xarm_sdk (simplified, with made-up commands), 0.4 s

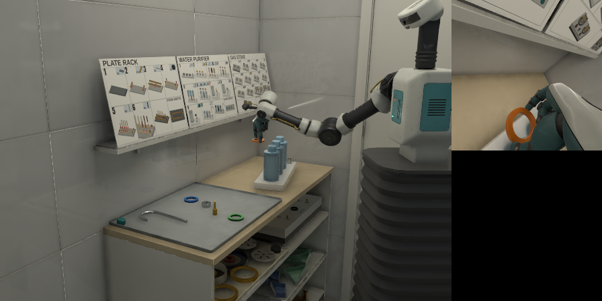R 506 -584 217, 0 -1 -100, 21 -98 1, 38, tips 15 9 125, 15 80 125, 6 44 66, -10 42 59, -22 41 54. Base. Camera 627 1468 654, 2 -97 -24, -100 -2 0
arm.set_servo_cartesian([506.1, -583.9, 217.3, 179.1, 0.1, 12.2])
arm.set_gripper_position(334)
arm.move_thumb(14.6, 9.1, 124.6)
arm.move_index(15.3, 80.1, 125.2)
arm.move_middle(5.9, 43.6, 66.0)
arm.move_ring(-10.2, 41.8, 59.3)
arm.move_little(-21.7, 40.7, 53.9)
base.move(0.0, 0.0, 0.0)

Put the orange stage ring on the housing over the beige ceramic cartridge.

arm.set_servo_cartesian([434.7, -657.2, 242.7, 179.5, 0.1, 10.4])
arm.set_gripper_position(206)
arm.move_thumb(14.2, 15.7, 124.6)
arm.move_index(15.1, 74.5, 125.6)
arm.move_middle(5.9, 43.6, 65.9)
arm.move_ring(-10.5, 41.2, 58.7)
arm.move_little(-21.2, 40.4, 54.2)
base.move(0.0, 0.1, 0.0)
